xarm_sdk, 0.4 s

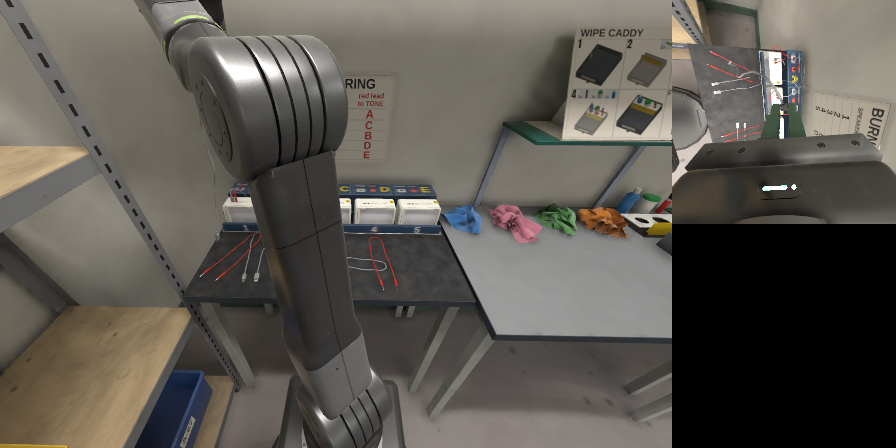R 533 299 504, 43 22 -87, 88 8 46, 11. Base. Head 3 38. Camera -83 5 623, 79 4 -62, 5 -100 0
arm.set_servo_cartesian([532.7, 298.6, 503.7, 152.1, -9.3, 100.4])
arm.set_gripper_position(83)
base.move(0.0, 0.0, 0.0)
head.move(3.0, 37.9)

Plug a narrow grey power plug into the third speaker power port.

arm.set_servo_cartesian([533.5, 298.6, 517.8, 150.9, -10.7, 100.8])
arm.set_gripper_position(2)
base.move(0.0, 0.1, 0.0)
